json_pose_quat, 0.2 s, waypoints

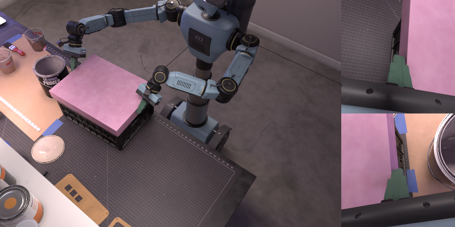R 624 -428 212, 53 23 -82, 18 -97 -16, 0. L 611 14 211, 59 -15 -80, -4 -99 15, 0. Camera 1177 593 1294, -48 -34 -81, -61 79 3
{"right": {"position": [0.624, -0.428, 0.212], "rotation": [0.103, -0.951, -0.061, -0.285], "gripper": 0.000}, "left": {"position": [0.611, 0.014, 0.211], "rotation": [0.079, 0.948, 0.007, 0.309], "gripper": 0.000}}

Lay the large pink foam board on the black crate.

{"right": {"position": [0.625, -0.439, 0.217]}, "left": {"position": [0.610, 0.026, 0.216], "rotation": [0.080, 0.948, 0.007, 0.309]}}
